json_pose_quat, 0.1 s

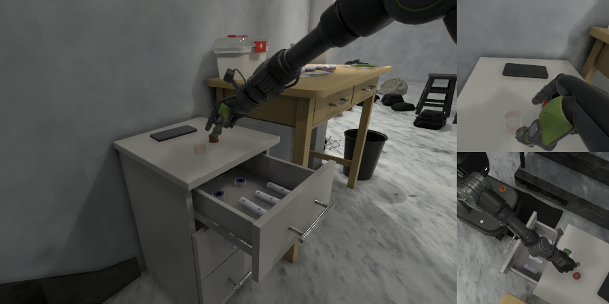R 689 -160 663, 27 50 -83, 88 -47 0, 31, tips 16 19 113, 17 81 113, 7 50 70, -12 46 64, -26 44 58. Camera 217 262 876, 64 -66 -41, -73 -69 -3
{"arm": {"position": [0.689, -0.160, 0.663], "rotation": [0.151, -0.818, -0.494, -0.253], "gripper": 0.031, "thumb": [0.016, 0.019, 0.113], "index": [0.017, 0.081, 0.113], "middle": [0.007, 0.050, 0.070], "ring": [-0.012, 0.046, 0.064], "little": [-0.026, 0.044, 0.058]}}

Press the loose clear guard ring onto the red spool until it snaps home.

{"arm": {"position": [0.700, -0.145, 0.652], "index": [0.016, 0.082, 0.113], "middle": [0.007, 0.050, 0.071], "little": [-0.026, 0.043, 0.058]}}
